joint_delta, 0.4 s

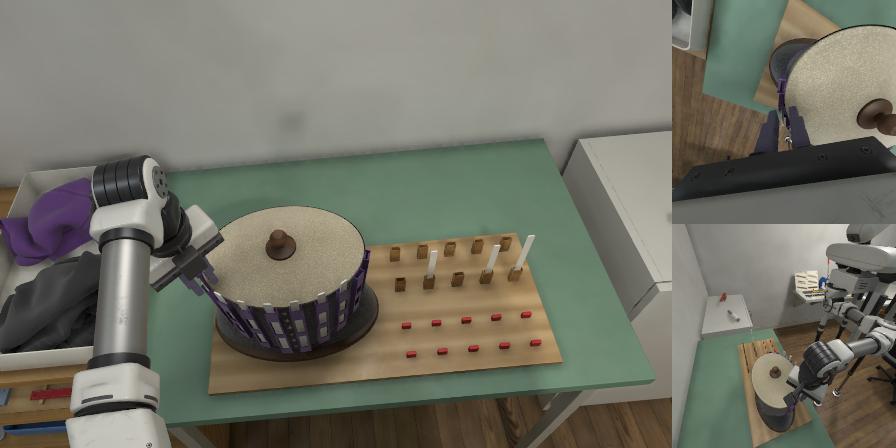R joints -87 96 83 82 79 96 146, 656 396 235, 4 -10 -99, 61 -78 10, 16. Torso joints 685. Base. Camera 258 189 868, 61 0 -79, -7 -100 -6

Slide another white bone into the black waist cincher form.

R502520484489484519497506 B500500500
